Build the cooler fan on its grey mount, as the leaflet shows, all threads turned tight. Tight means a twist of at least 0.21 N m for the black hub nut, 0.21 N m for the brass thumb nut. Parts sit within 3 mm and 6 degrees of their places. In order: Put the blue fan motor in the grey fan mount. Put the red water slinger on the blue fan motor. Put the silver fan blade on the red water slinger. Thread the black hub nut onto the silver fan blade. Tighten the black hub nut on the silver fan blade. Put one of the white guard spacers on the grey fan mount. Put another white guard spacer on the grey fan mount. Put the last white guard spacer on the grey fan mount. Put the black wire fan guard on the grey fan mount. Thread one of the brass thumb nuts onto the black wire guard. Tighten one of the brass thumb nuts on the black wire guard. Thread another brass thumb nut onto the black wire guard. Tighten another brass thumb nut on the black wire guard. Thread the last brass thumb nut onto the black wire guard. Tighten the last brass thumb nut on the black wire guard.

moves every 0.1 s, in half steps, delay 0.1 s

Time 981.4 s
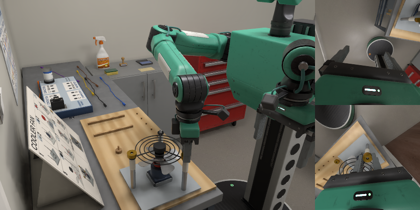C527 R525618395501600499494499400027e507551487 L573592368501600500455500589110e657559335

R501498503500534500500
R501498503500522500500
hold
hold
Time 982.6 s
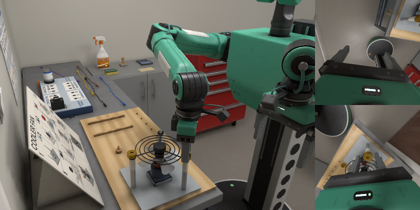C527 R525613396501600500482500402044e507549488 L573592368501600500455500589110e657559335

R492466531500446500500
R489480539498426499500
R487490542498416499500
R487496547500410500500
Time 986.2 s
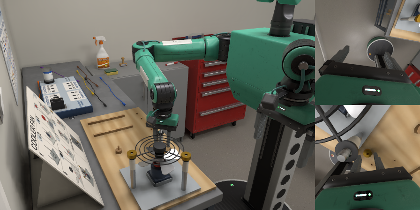C527 R508646445500600500403500525038e487577536 L573592368501600500455500589110e658559335

R499532502
R501520503
hold
hold
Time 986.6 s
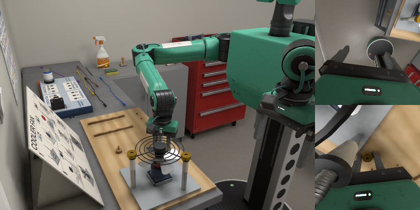C527 R508650445500600500403500525038e487580536 L573592368501600500455500589110e658559335

R501498503498500499462
hold
hold
hold
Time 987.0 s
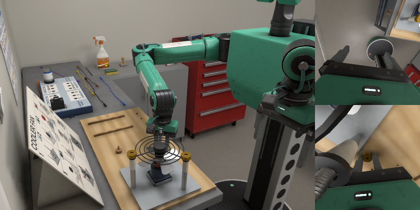C527 R508650445500600499403500525029e487580536 L573592368501600500455500589110e658559335

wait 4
R502500501
hold
hold
hold
R501482503
R501462503
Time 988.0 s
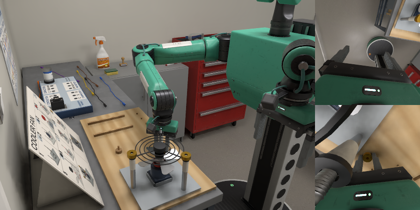C527 R509649445500600499403501525029e487580536 L573592368501600500455500589110e658559335

R499432502
R500410500499504502500
R501396498500520500500e500442496 Le496498500
R502390496500538500500
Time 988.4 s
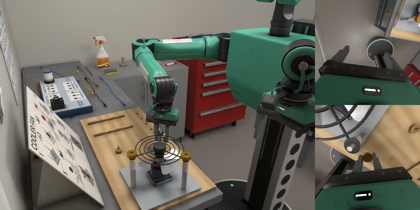C527 R508632445500600499405500530029e487570537 L573592368501600500455500589110e658559335

R500388489500550500500
R499394480500556500500
R496412457501562498500
R493436437500566500500
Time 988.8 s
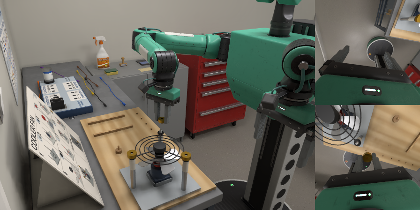C527 R508611440500600499425500566029e488559532 L573592368501600500455500589110e658559335

R494476439500560500500
R497508460497548501500
R498522484497530501500
R499518497498514499500
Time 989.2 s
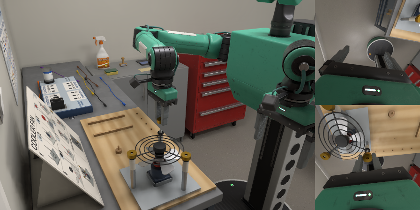C527 R507610430499600499453500588029e490558523 L573592368501600500455500589110e657559335

R501514503500504500500
R501512503
R501508503
hold
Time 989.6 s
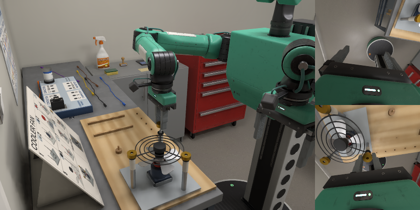C527 R507613430499600500454500589029e490559522 L573592368501600500455500589110e658559335

hold
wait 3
R503500503
R502502505
R500504504
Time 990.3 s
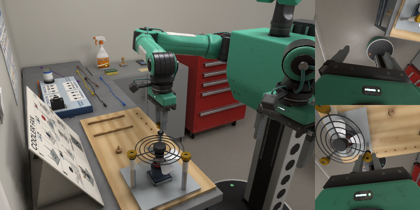C527 R507613430499600500453500589029e490559522 L573592368501600500455500589110e658559335

R501504503
R501506503
R501506503e500500500
R501506503
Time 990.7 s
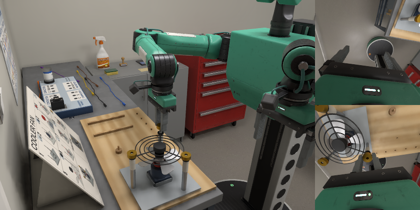C527 R507615430499600500453500589029e489560522 L573592368501600500455500589110e658559335

R501506503
R501508503
R501508503
hold
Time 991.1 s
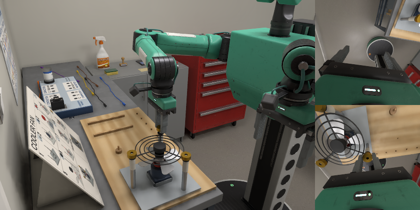C527 R507617430499600500453500589029e489560522 L573592368501600500455500589110e658559335

hold
R503502503499544497500
R503502503499588497500
R503502503498606499500
